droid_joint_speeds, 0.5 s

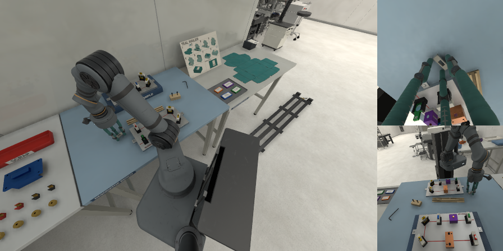R joints 48 -50 25 113 -13 48 93, 502 -105 20, 1 0 -100, 97 -23 1, 41. Torso joints 703. Base. Camera -32 101 667, 22 -54 -81, -92 -38 0

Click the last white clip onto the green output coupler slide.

[0.00, 0.00, 0.00, 0.00, 0.00, 0.00, 0.00, 0.87, 0.000, 0.000, 0.000, 0.000]
